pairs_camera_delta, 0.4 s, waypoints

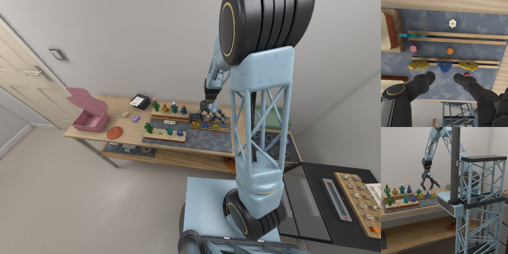R 116 -57 910, 0 59 80, 99 11 -7, 38, tips 0 -31 176, 30 124 157, 0 30 179, -30 124 157. Camera 1650, 0 -59 -81

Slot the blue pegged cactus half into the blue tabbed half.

position x=+1 y=+16 z=+23 rotation rx=+0.1 ry=+0.0 rz=-0.2 thumb thumb_x=+0 thumb_y=+1 thumb_z=+0 index index_x=+0 index_y=+0 index_z=+1 middle middle_x=+0 middle_y=-1 middle_z=+0 ring ring_x=+0 ring_y=+0 ring_z=+0
